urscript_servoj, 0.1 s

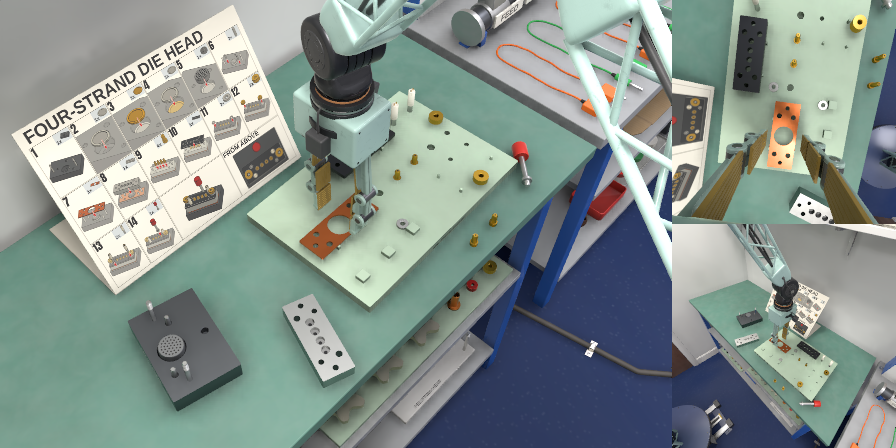R joints 14 48 97 1 35 -107, 825 -194 77, -1 1 -100, -100 -3 0, 66. Torso joints 148. Camera 294 377 1041, 42 -44 -79, -72 -69 0
servoj([0.2434, 0.8416, 1.6898, 0.0161, 0.6177, -1.8596])
rq_move(159)
set_torso([0.148])

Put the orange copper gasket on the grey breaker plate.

servoj([0.2404, 0.8426, 1.6966, 0.0017, 0.6027, -1.8433])
